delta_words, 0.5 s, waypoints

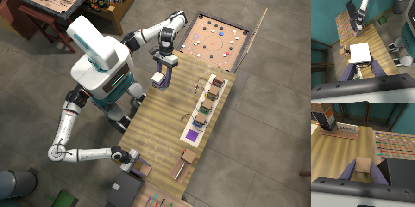R -160 1382 29, 55 77 -34, -52 0 -85, 56. L -32 1026 466, -12 83 -55, -73 30 61, 51. Base. Camera 1416, -7 95 32, 100 7 0

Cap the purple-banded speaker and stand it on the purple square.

R left 26 up 105 away 18 tipnear 3 ccw 12 tipright 1 close 2 L up 1 tipaway 0 close 10 B500500500
